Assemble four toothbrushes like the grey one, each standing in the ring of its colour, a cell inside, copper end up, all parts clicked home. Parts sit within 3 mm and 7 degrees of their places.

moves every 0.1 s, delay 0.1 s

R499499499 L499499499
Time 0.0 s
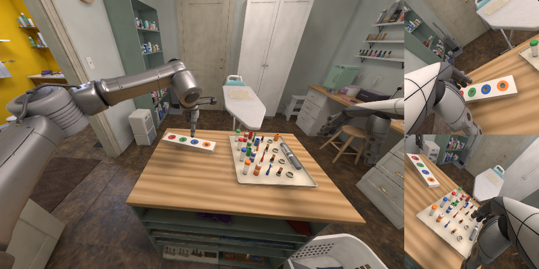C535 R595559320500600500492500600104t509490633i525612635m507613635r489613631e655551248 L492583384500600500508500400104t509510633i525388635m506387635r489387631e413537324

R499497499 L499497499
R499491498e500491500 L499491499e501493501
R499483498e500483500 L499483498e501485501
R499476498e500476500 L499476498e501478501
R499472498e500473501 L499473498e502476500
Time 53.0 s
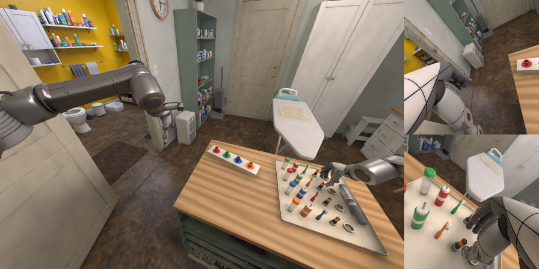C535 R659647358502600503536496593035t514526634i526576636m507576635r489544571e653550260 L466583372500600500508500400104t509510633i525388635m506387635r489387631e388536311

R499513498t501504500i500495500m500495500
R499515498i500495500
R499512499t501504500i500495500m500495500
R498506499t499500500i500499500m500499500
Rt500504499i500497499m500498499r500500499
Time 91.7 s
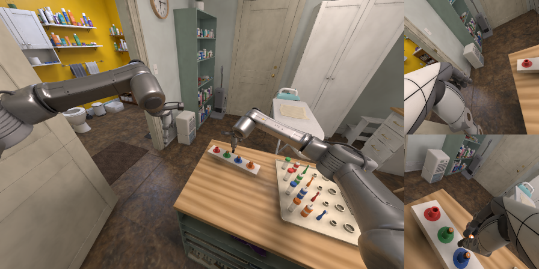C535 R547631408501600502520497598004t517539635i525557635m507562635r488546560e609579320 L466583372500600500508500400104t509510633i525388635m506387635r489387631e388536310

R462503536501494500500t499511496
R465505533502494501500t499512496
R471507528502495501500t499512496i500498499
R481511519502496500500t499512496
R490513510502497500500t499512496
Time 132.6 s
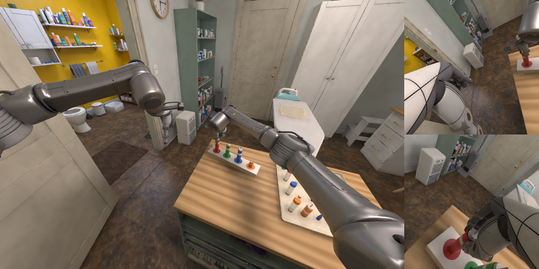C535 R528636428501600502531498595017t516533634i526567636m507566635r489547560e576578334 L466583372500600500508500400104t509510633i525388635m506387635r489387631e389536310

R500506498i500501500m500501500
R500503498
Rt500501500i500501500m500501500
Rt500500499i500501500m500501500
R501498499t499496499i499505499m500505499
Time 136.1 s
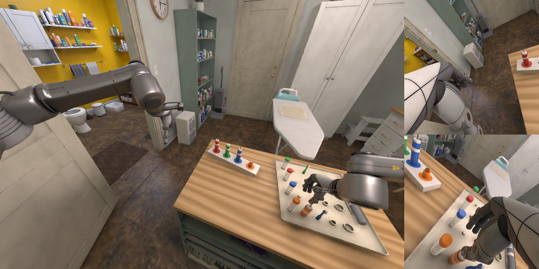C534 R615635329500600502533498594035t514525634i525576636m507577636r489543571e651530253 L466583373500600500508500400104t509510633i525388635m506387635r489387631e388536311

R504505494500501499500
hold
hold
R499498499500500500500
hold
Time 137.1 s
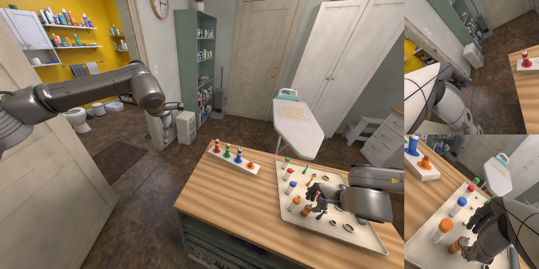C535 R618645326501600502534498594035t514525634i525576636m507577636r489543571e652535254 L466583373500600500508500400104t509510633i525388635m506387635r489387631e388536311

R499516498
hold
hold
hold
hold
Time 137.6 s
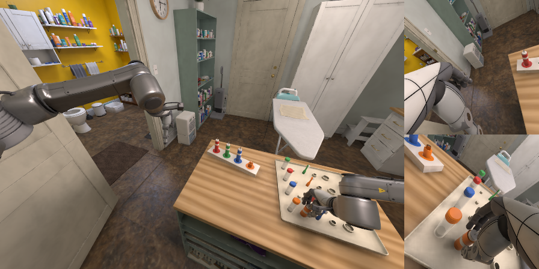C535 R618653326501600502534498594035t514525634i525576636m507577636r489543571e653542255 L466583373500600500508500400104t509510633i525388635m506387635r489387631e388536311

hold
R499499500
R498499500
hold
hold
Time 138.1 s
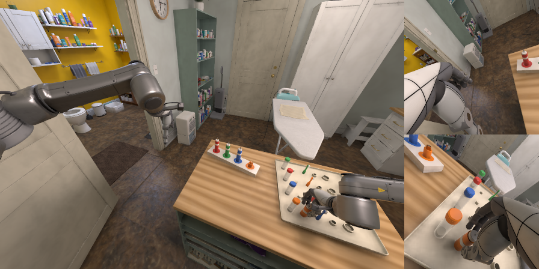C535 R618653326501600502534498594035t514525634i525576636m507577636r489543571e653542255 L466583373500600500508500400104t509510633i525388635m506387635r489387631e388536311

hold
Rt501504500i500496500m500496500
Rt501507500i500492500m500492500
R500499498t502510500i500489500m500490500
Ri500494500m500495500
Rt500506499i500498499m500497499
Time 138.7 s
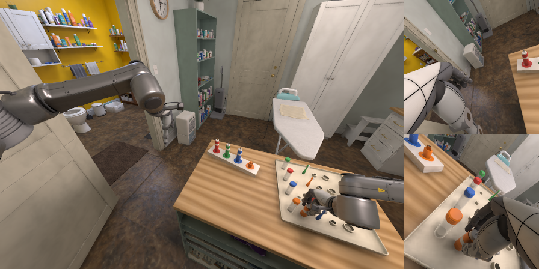C535 R618653326501600502534498594021t515532635i526568636m507569636r489543571e653542255 L466583373500600500508500400104t509510633i525388635m506387635r489387631e388536311

Rt501513496i499496498m499495497r500500497
Rt502520493i499492497m499491495
Rt501518493r500500497
Rt501519494i499489497m500488496r500500497
Rt501518494r500500497
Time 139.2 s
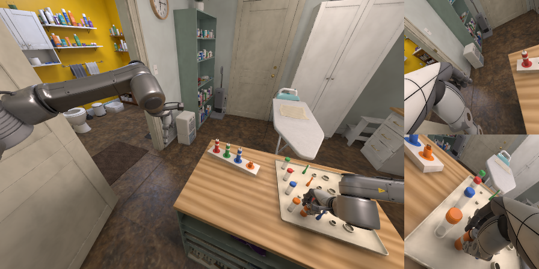C535 R618653326501600502534498594018t516534634i526568635m506569635r489544568e653542255 L466583373500600500508500400104t509510633i525388635m506387635r489387631e388536311

Rt501518494i498490497r500500497
Rt501519494r500501497
Rt501519494r500501497
Rt501519494r500501497
R499494499t501519494r500501497
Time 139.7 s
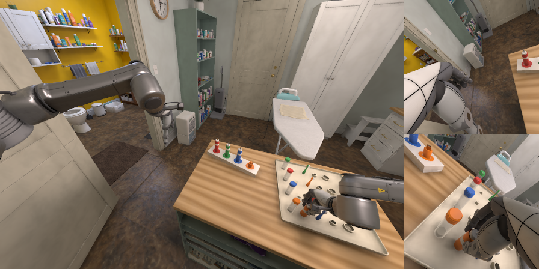C535 R618653326501600502534498594018t516534634i525567635m507569636r489545563e653542255 L466583373500600500508500400104t509510633i525388635m506387635r489387631e388536311

R499485499t501519494
R499474499t501519494r500501499
R499463498t501519494r500501499
R498455499t501519494
R497449501t501519494
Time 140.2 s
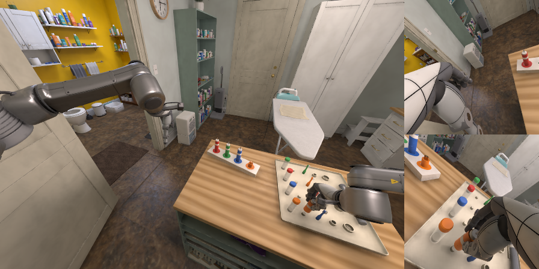C535 R618638326501600502534498594018t516534634i525567635m507568636r489546560e650529252 L466583373500600500508500400104t509510633i525388635m506387635r489387631e388536311

R492456511t501519494
R482470526t501519494
R475486538t501519494
R473498543t501519494i499491497
R472503544t501519494
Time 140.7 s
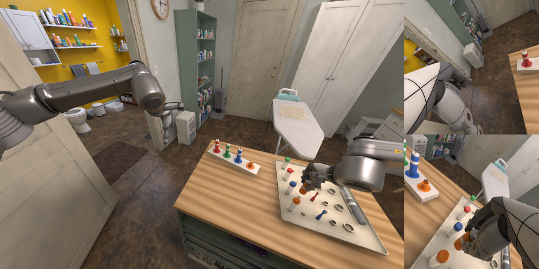C534 R610625339501600501534498594018t516534634i525567635m507568636r489546560e651530254 L466583373500600500508500400104t509510633i525388635m506387635r489387631e388536311

R471504543t501519494
R470504542t501519494
R469504542t501519494
R470504543t501519494
R471505543t501519494
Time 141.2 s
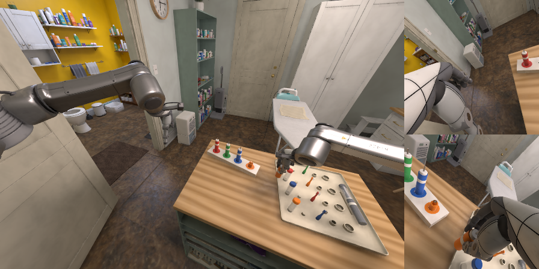C535 R595628362500600501534499594018t516534634i526567635m507568636r489546560e649558275 L466583372500600500508500400104t509510633i525388635m506387635r489387631e388536311

R472505543501499500500t501519494
R471504543t501519494m499489495
R473504540t501519494
R475505536t501519494
R480506529t501519494
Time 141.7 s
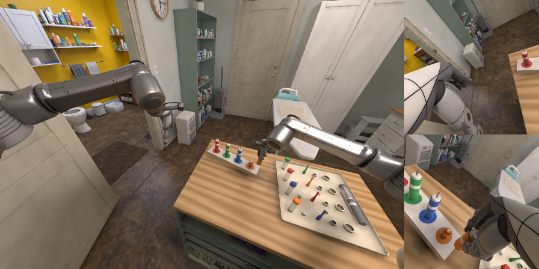C535 R580631385500600500533500594018t516534634i526567635m507568635r489546560e636573297 L466583372500600500508500400104t509510633i525388635m506387635r489387631e388536310

R487508520t500519494
R494507511t500519494
R498503503t500519494
Rt500519494
Rt500519494
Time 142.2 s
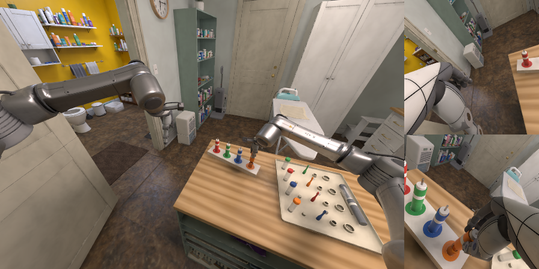C535 R575634393500600501533499594018t516534634i526567635m507568635r489546560e628577305 L466583372500600500508500400104t509510633i525388635m506387635r489387631e388536310

Rt500519494
R499500499t500519494
R500501498t500519494
R500503497t500519494
R500504498t500519494
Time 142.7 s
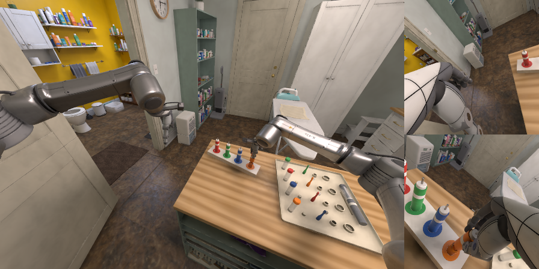C535 R576635393500600501533499594018t516534634i526567635m507568635r489546560e629578305 L466583372500600500508500400104t509510633i525388635m506387635r489387631e388536310

R499505499t500519494
R499506499t500519494
R499504498t500519494
R499501498t500519494
Rt500519494
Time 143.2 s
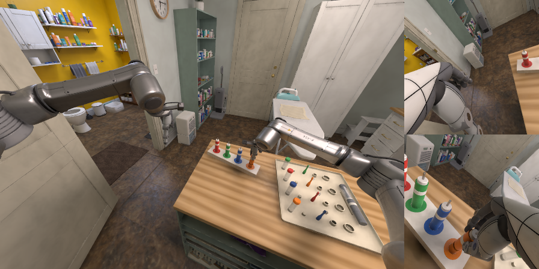C535 R576638392500600501533499594018t516534634i526567635m507568635r489546560e628579304 L466583372500600500508500400104t509510633i525388635m506387635r489387631e388536310

Rt500519494
Rt500519494
Rt500519494
R500499499t500523492i498490497m500488495
R499502499t501528490i497487496m500486494
R498505498t501528489m499485493
R498507498t501529489m499485493
R499509498t501529488
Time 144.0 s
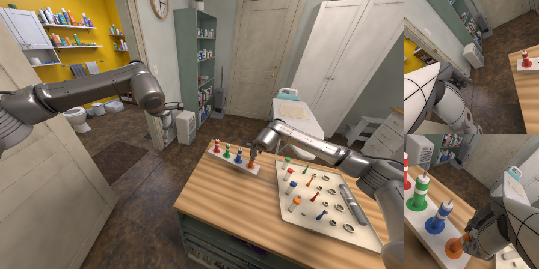C535 R575639392500600502533498594017t516534634i525566635m507568635r489546560e628580304 L466583372500600500508500400104t509510633i525388635m506387635r489387631e388536311

R500511499t501529489
R501512499t501529489i498486495
Rt503529489m499486495
Rt503529489
R500505498t503529489
R500499498t503529488
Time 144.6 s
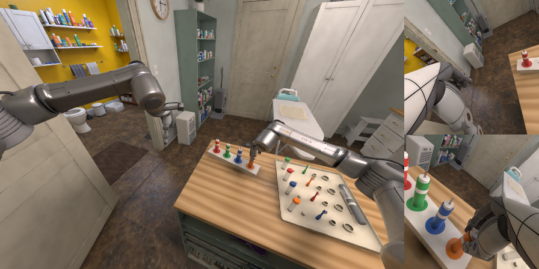C534 R575640394500600502533498594017t516534634i525566635m506568634r489546560e628580306 L466583373500600500508500400104t509510633i525388635m506387635r489387631e389537312

R501493499t503529489m500486494
R501489498t503529489
R499489498t503529489
Rt503529489
Rt503529489
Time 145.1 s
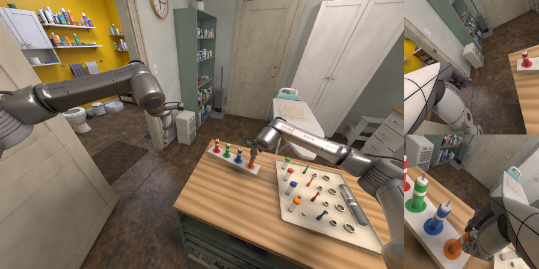C535 R575637392500600501533498594017t516534634i525566635m506568635r489546560e628578304 L466583372500600500508500400104t509510633i525388635m506387635r489387631e388536310

R499499499t503529488
Rt502523492i499490496m500489495
R500503499t501508498i500496499m500496499
R499506498t500499500i500501500m500501500
R499505498
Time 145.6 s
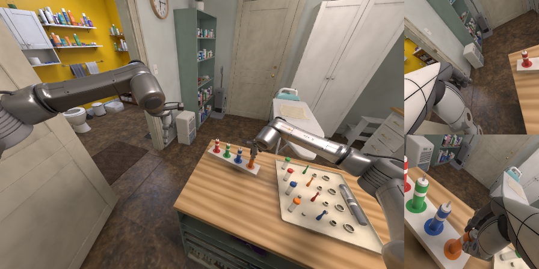C535 R575637392500600501533498594018t516533634i526567635m507568635r489546560e628578304 L466583372500600500508500400104t509510633i525388635m506387635r489387631e388536310

Ri499501500m500501500
Rt500500499i499501500
Rt500498500i500503500m500503500
R500498499t499493500i500507500m500507500r500499503
R500495499t499493500i500508500m500508500r500498506
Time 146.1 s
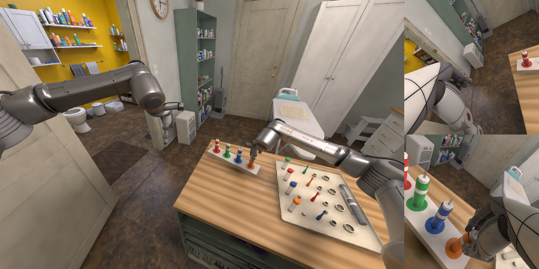C535 R575639392500600501533499594023t515531634i525569635m506571635r489546560e628579304 L466583372500600500508500400104t509510633i525388635m506387635r489387631e388536310

R499485499t499495500i500505500m500504500r500498508
R501475498t500499500r500498507
R511470493r500499505
R525471488r500500503
R538484483
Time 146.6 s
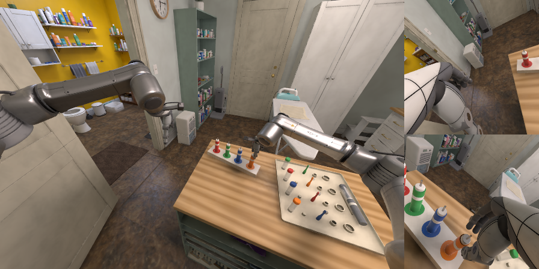C535 R577630391500600502533498594036t514525634i525576635m506577635r489543569e631574303 L466583372500600500508500400104t509510633i525388635m506387635r489387631e388536310

R546499480500500500500r500500501
R549507479501501500500
R549509479
R548510479
R548509479500501499500
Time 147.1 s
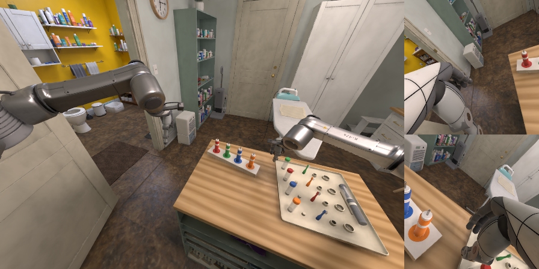C535 R601629382501600503534497594035t514525634i525576635m506577635r489543571e644565286 L466583372500600500508500400104t509510633i525388635m506387635r489387631e388536311

R548509479
R548509479
R548509479501501500500
R548509479
R544509481
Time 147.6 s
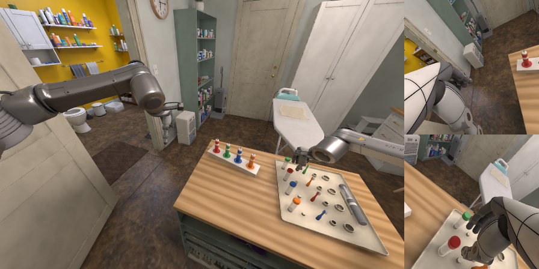C535 R627635371502600503535497594035t514525634i525576635m506577635r489543571e651556270 L466583372500600500508500400104t509510633i525388635m506387635r489387631e388536311

R540509483
R530511487501501499500
R519512490
R508508494
hold
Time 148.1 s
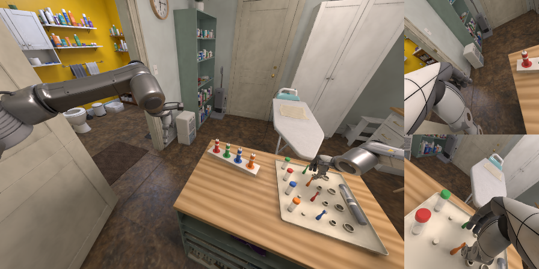C535 R646641364502600504536495593035t514525634i525576635m506577635r489543571e653551262 L466583372500600500508500400104t509510633i525388635m506387635r489387631e388536311

R499499499
hold
R499501499t500501500i500498500m500498500
R499510498t501505500i500495500m500495500
R498522498m500495500
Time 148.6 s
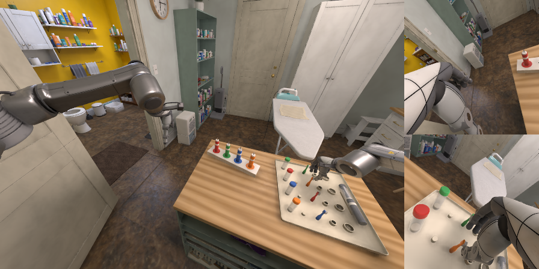C535 R647643363502600504536495593034t514525634i525575635m506576635r489543571e653552262 L466583372500600500508500400104t509510633i525388635m506387635r489387631e388536311

R499530498t500502500i500499500m500499500
R499534499t501511498i500495499m500495498r500500498
R499529499t500499500i500499500m500499500r500500501
R499521499t500507498i500495499m500495499r500500499
R499509499t499496501i500502500m500501501r500500501
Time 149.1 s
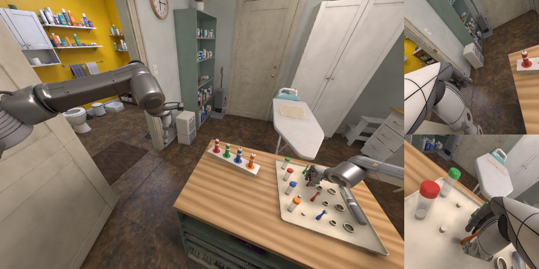C535 R646659363502600504536496593021t516533633i525570635m506570635r489543571e652562264 L466583372500600500508500400104t509510633i525388635m506387635r489387631e388536311

R498502498
hold
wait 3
R499498499
hold
hold
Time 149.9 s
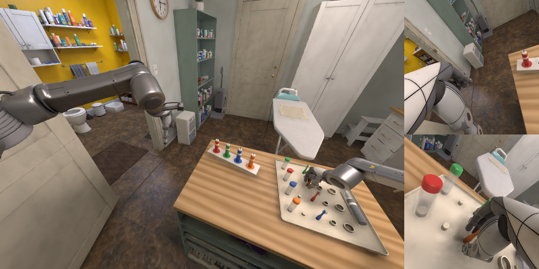C535 R646660363502600504536495593024t515531634i525571635m506571635r489543571e652564265 L466583372500600500508500400104t509510633i525388635m506387635r489387631e388536311

hold
Rt501504500i500498500m500497500
Rt501505500i500497500m500495500
Ri500497500
Rt501504500i500497500m500495500
Rt501504500i500497500m500495500
Ri500497500m500495500
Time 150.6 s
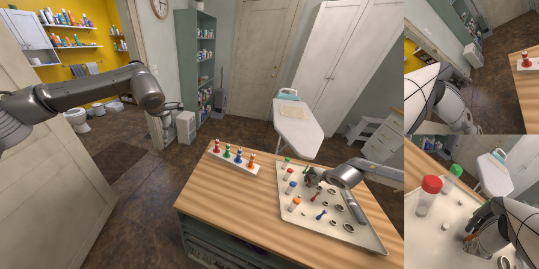C535 R646660363502600504536495593015t516536634i525568635m506566635r489543571e652564265 L466583372500600500508500400104t509510633i525388635m506387635r489387631e388536311

Rt501504500i500496500m500495500
Rt500499500m500495500
Ri500496500m500500499
Ri500496500m500501499
Ri500496500
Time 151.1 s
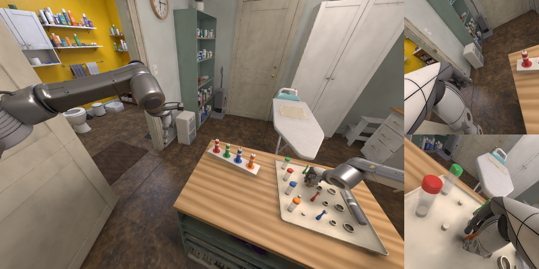C535 R646660363502600504536495593009t516536634i525563635m506561636r489543571e652564265 L466583372500600500508500400104t509510633i525388635m506387635r489387631e388536311

Ri500496500
Ri500496500
Ri500495500
Rt500503500i500499500m500499500
Rt501507498i499498499m500497499r500500498
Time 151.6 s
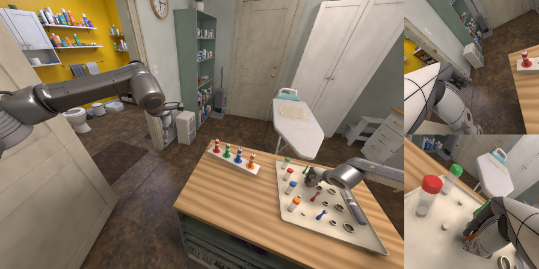C535 R646660363502600504536495593007t516536634i526558636m507562635r489543571e652564265 L466583372500600500508500400104t509510633i525388635m506387635r489387631e388536311

Rt501507498r500500497
Rt501507498i499497499m500496499r500500497
R499493499t500507498i499495498m500495498r500500497
R499485499t500508498i499494498r500500497
R497474500t500509498m500495498r500500497
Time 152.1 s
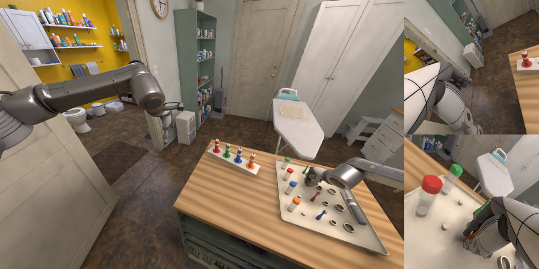C535 R646660363502600504536495593004t517539634i525558635m507561635r489543568e652564265 L466583372500600500508500400104t509510633i525388635m506387635r489387631e388536311

R493464501t500509497r500500497
R484459504t500509497i499496498r500501497
R474460509t500510497r500501497
R465465513500499501500t500511497i499495498m499494497
R458471516t500512496m499493497r500501498
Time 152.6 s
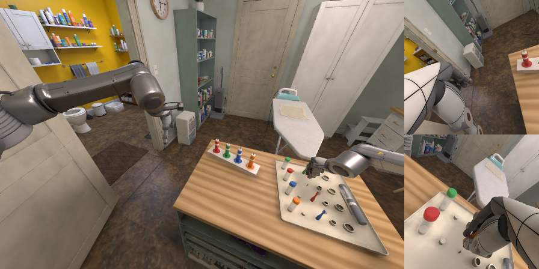C535 R640642366503600505536495593003t517539634i525557635m507560635r489544563e652554264 L466583372500600500508500400104t509510633i525388635m506387635r489387631e388536311

R454479517t500513496i498494498
R453483518t500513496r500501499
R452485519t500512496r499502499
R451486519500499499500t500512496m500492496
R451486518t500512496
